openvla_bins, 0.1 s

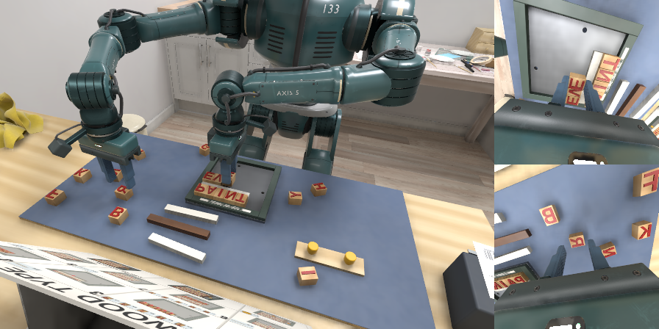R -284 33 595, -6 78 62, -94 -26 24, 42. L -43 22 635, -4 79 62, -29 58 -76, 29. Base. Camera 1248, 5 -79 -61

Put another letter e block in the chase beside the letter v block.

128 130 130 128 128 128 98 127 131 130 128 128 128 54 128 128 128
